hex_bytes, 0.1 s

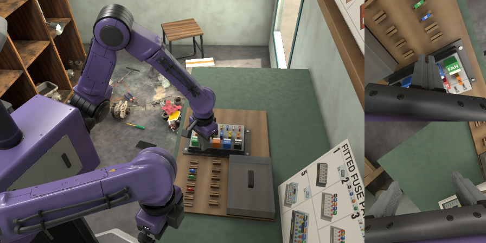R -80 612 299, 0 100 0, 48 0 88, 94. L 20 801 708, 0 100 -1, -64 0 77, 4. Base. Camera 905, -5 69 72, 100 7 0

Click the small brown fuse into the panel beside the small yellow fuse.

80080080080080080000074984A8027FB7F7724FFC800800800
